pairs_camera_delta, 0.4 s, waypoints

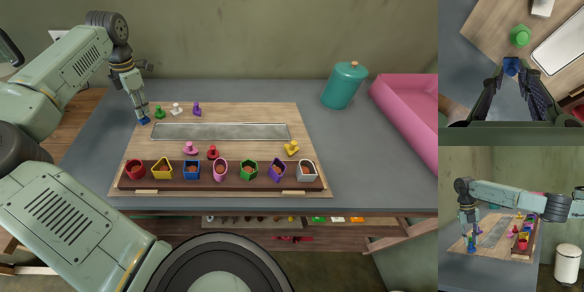R -266 -123 647, 0 65 76, 70 54 -46, 28. Base. Head 0 50. Camera 1297, 0 -65 -76

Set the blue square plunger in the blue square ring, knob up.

position x=+0 y=+2 z=+3 rotation rx=+0.1 ry=-0.1 rz=+0.0 | base forward=+0 left=+0 turn_left=+0.0
